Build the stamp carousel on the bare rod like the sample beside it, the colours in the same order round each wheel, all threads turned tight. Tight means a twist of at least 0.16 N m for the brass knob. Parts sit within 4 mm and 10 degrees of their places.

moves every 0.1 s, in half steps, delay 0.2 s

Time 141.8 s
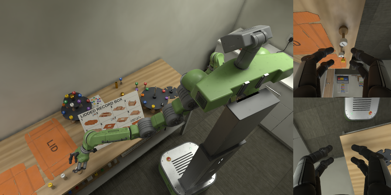C552 R632793521500600500410500456046t518469646i518531647m482531647r482469647e648758452 L402803353451581468555500416037t518526646i518474646m482474646r482526646e508753392

L492528491t500501501i500499501m500498501r500502501
L494518494r500502501
L498506497i500498501m500497501
L502500499
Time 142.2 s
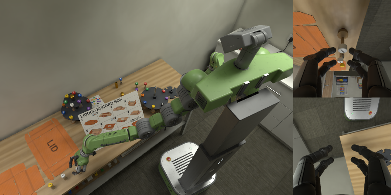C552 R632793521500600500410500456046t518469646i518531647m482531647r482469647e648758452 L400809351451581468555501416032t518524646i518477646m482477646r482523646e506752391

hold
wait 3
Lt500494500i500506500m500506500r500494500
L502500499t500488500i500511500m500511500r500489500
Lt500491500i500509500m500509500r500491500
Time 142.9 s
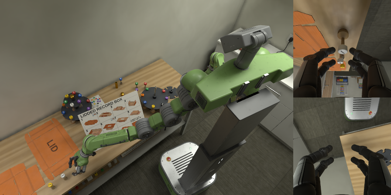C552 R632793521500600500410500456046t518469646i518531647m482531647r482469647e648758452 L400810351451581468555501417033t518525647i518475647m482475647r482525647e505752391

L504496500t500492497i500512496m500512496r500488496
L503486501t500482490i500527486m500525487r500476487
L501474502t500472484i500540475m500535477r500466477
L498450515t500471484i500540475m500528481r500472481
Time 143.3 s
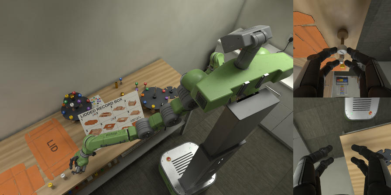C552 R632793521500600500410500456046t518469646i518531647m482531647r482469647e648758452 L400810351451581468555501416019t518517647i518482647m482489644r482511644e505752391

L495428534500502500500t500470484i500541475m500528482r500472483
L489408554
L487400570500502500500r500472482
L483396579500502500500
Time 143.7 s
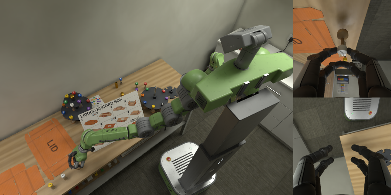C552 R632793521500600500410500456046t518469646i518531647m482531647r482469647e648758452 L398796358450581469554501416016t518516646i518484646m482495641r482505641e505750393

L483396582499502498500
L483394582499502498500
L482394580500502500500
L483396579500504500500
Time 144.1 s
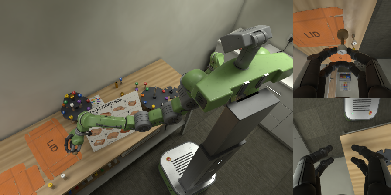C552 R632793522500600500410500456046t518469646i518531647m482531647r482469647e648758452 L395777372450581469553500415016t518516646i518484646m482495642r482505642e502746398

L484394581
L484394581
L483396582502502499500
L483396579
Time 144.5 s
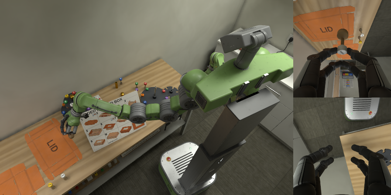C552 R632793521500600500410500456046t518469646i518531647m482531647r482469647e648758452 L391753392450581470551500414016t518516646i518484646m482495642r482505642e493732408

L486396580500504500500
L493406580
L507422578
L536458576501502502500
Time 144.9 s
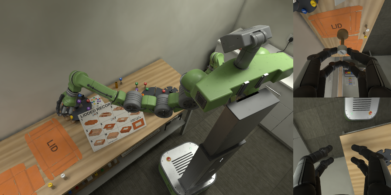C552 R632793521500600500410500456046t518469646i518531647m482531647r482469647e648758451 L387732409449581471550500413016t518516646i518484646m482495642r482505642e487716417

L564492576501504502500
L585522574
R503498498 L597534576500502500500e565556535
L603542574499502498500e570556532
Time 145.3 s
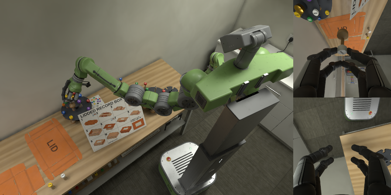C552 R632793522500600500410500456046t518469646i518531647m482531647r482469647e648758451 L396728424448581472548501412016t518516646i518484646m482495642r482505642e490717423

L603542574e570552529
L602544575501502497500e571548526
L602544575e571542524
Re499502503 L602544573499502498500e571536519
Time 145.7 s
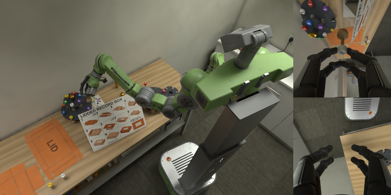C552 R632793521500600500410500456046t518469646i518531647m482531647r482469647e648758451 L419737442447581473546501411016t518516646i518484646m482495642r482505642e508731431

L602542573499502498500
L603542574
L602542575502502499500
L602544575
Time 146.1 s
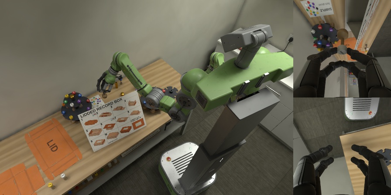C552 R632793521500600500410500456046t518469646i518531647m482531647r482469647e648758451 L437745456447581474545500411016t518516646i518484646m482495642r482505642e520737434

L601544574499502498500
L601544574499502498500
L601542574
L601542574499502498500
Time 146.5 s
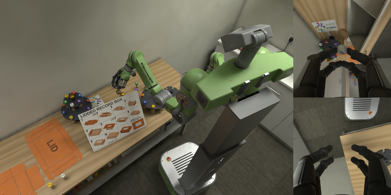C552 R632793521500600500410500456046t518469646i518531647m482531647r482469647e648758451 L461755474446581475543500410016t518516646i518484646m482495642r482505642e535743437

L601542574499504498500
L601542574
L601542574502502499500
L599540575502502499500
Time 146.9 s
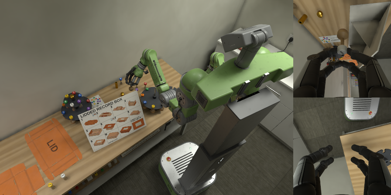C552 R632793521500600500410500456046t518469646i518531647m482531647r482469647e648758451 L482764490446581475542500409016t518516646i518484646m482495642r482505642e544745442

L599542575
L599540575502504499500
L598540573
L598540573
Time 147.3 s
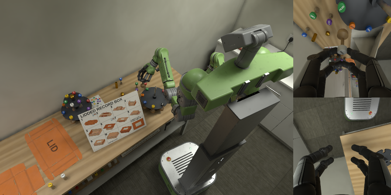C552 R632793521500600500410500456046t518469646i518531647m482531647r482469647e648758451 L501772505446580476541500409016t518516646i518484646m482495642r482505642e549746447

L597544571501502497500
L582556559501504497500
L563568543502504499500
L535576514
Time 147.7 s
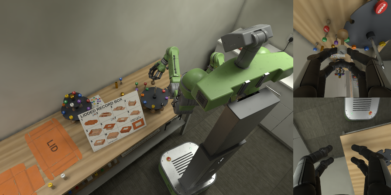C552 R632793522500600500410500456046t518469646i518531647m482531647r482469647e648758451 L523783522445580477539499408016t518516646i518484646m482495642r482505642e559746460

L512574485502502499500
L499554472
L495528473
L496510482
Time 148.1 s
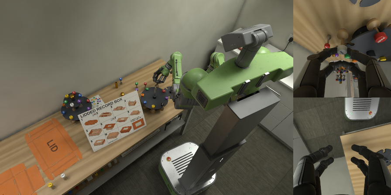C552 R632793522500600500410500456046t518469646i518531647m482531647r482469647e648758451 L528797522445580477538500407016t518516646i518484646m482495642r482505642e561753459

hold
hold
hold
Lt501471484i499541475
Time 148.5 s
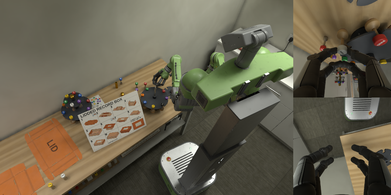C552 R632793521500600500410500456046t518469646i518531647m482531647r482469647e648758451 L527799520445581478538500407016t518516646i518484646m482495642r482505642e561754457

Li499541475
L498496497i499541475
Li499541475
hold
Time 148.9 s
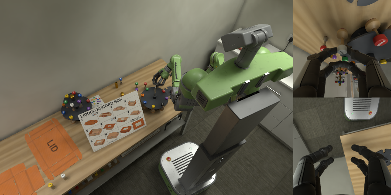C552 R632793522500600500410500456046t518469646i518531647m482531647r482469647e648758451 L527799520445581478538500407016t519516646i518484646m482495642r482505642e561754457

hold
L492500484
L488502470
L489504464
L493504469
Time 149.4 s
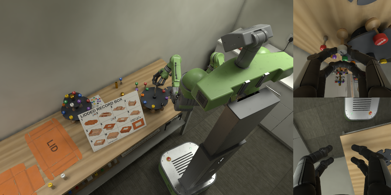C552 R632793522500600500410500456046t518469646i518531647m482531647r482469647e648758451 L527799519445581478538500407016t519516646i518484646m482495642r482505642e560755456

L496508479
L499510491
L501506497
hold
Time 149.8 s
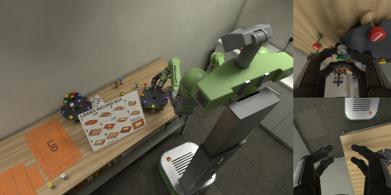C552 R632793521500600500410500456046t518469646i518531647m482531647r482469647e648758451 L525800513445581478537500407016t519516646i518484646m482495642r482505642e560758450

hold
hold
L498500497t500484493i500523490m500515492r500485492
Lt500500501i500501500m500501500r500499500
L499500498t500501500i500499500m500499500r500501500
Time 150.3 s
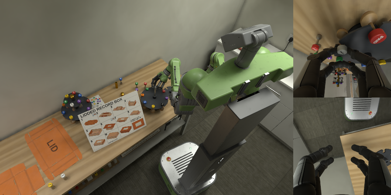C552 R632793522500600500410500456046t518469646i518531647m482531647r482469647e648758451 L525801513445581478538500407016t519516646i518484646m482495642r482505642e560758450

Lt500501500i500499500m500499500r500501500
Lt500501499i500499499m500499499r500501499
Lt500502499i500498499m500498499r500502499
Lt500509500i500491500m500487502r500513502
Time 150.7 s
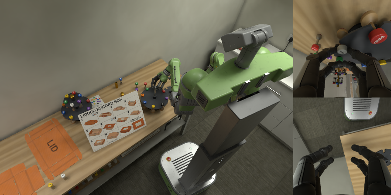C552 R632793522500600500410500456046t518469646i518531647m482531647r482469647e648758451 L525801513445581478538500407021t519518647i518481646m482493643r482507643e560758450

Lm500484504r500516504
L502494499t500504501i500496501m500488504r500512504
L504484500t500504500i500496501m500489502r500511502
L503468501500506500500t500502500i500498500
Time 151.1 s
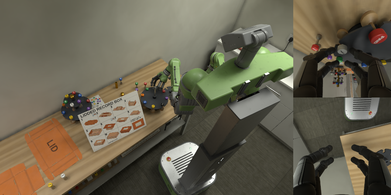C552 R632793522500600500410500456046t518469646i518531647m482531647r482469647e648758451 L525801513445581478538500407035t519526646i518475646m482483644r482517644e560758450

L494450506500514500500i500498500
L474444514499522503500r500503500
L438456525499530506500m500499500
L408474534499538506500
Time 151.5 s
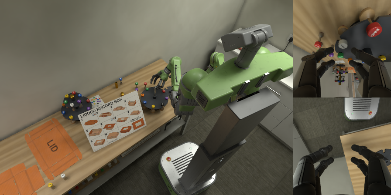C552 R632793522500600500410500456046t518469646i518531647m482531647r482469647e648758451 L524793514444581482531500405041t519529647i518471646m482472646r482528646e559757450

L389490541500542507500
L380498542500544507500
L377500544501544506500
L378498543503544508500
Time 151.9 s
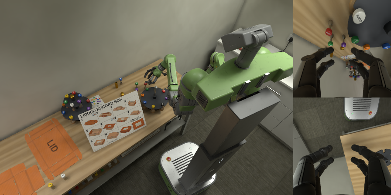C552 R632793522500600500410500456046t518469646i518531647m482531647r482469647e648758451 L508789521438578494508499400042t519529647i518471646m482472646r482529646e555758450

L379498545504544507500
L381500544504544507500
L381504544504544507500
L393516536504544507500
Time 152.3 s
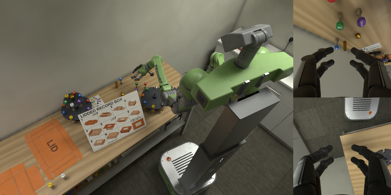C552 R632793521500600500410500456046t518469646i518531647m482531647r482469647e648758451 L479789533436575517474499403042t519529647i518471646m482472646r482529646e542757452

L420536527506542506500
L450550515505536504500
L479550504505526504500
L496536498504516502500
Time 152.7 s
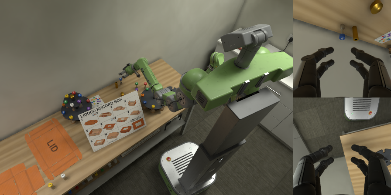C552 R632793522500600500410500456046t518469646i518531647m482531647r482469647e648758451 L460793541440573534449499414042t519529647i518471646m482472646r482529646e534755452

L502520496
hold
hold
hold
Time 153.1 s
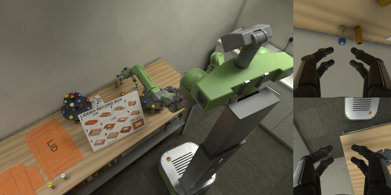C552 R632793521500600500410500456046t518469646i518531647m482531647r482469647e648758451 L457800542444571543439500421042t519529647i518471646m482472646r482529646e533757449

hold
hold
L503498498
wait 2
L502498499
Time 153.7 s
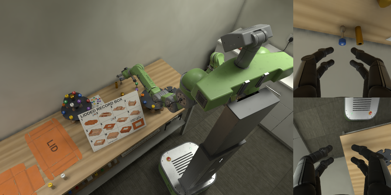C552 R632793521500600500410500456046t518469646i518531647m482531647r482469647e648758451 L458801542444571543439500421042t519529647i518471646m482472646r482529646e533757449

hold
L500500500t500498500i500502500m500502500r500499500
L490516506i500503500m500503500r500497500
L478534514t500488497i500517496m500517496r500483496
L476542515t500498500i500502500m500502500r500497500
L481536514t500493499i500509498m500509498r500491498
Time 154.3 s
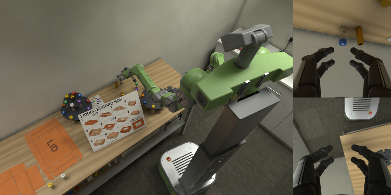C552 R632793521500600500410500456046t518469646i518531647m482531647r482469647e648758451 L456803543444571543439500421037t519527646i518474646m482474646r482527646e531755451

L490522506t500504502i500494502m500494502r500505502
Lt500503501
hold
hold
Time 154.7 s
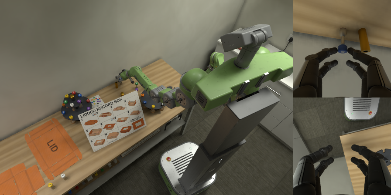C552 R632793522500600500410500456046t518469646i518531647m482531647r482469647e648758451 L453810546444571543439500421024t519521646i518481645m482481645r482519645e529752454

hold
Lr500501500
L500498500
L500498500
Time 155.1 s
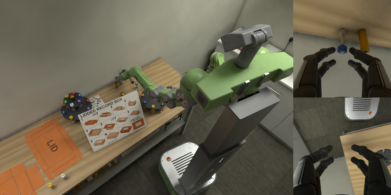C552 R632793521500600500410500456046t518469646i518531647m482531647r482469647e648758451 L453810546444571543439500421033t519525647i518475647m482476647r482524646e529752454

hold
L501498497
hold
hold
Lt500495500i500505500m500505500r500495500
